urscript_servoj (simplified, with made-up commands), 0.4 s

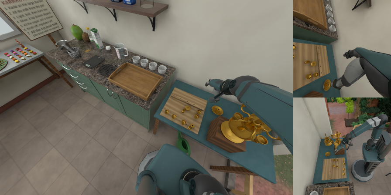R joints -19 -7 126 20 -31, 489 141 442, 23 -25 -94, 73 68 0, 96, tips 15 4 124, 22 116 119, 4 122 123. Torso joints 715. Base. Head 40 56. Camera -4 219 895, 43 36 -83, 64 -77 0
servoj([-0.3280, -0.1247, 2.1920, 0.3572, -0.5416])
rq_move(0)
set_thumb([0.015, 0.004, 0.124])
set_index([0.022, 0.116, 0.119])
set_middle([0.004, 0.122, 0.123])
set_torso([0.715])
set_base([0.000, 0.000, 0.0000])
set_head([0.6981, 0.9786])

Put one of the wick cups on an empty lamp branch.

servoj([-0.3276, -0.1286, 2.1964, 0.3550, -0.5418])
set_base([0.031, 0.002, 0.1081])
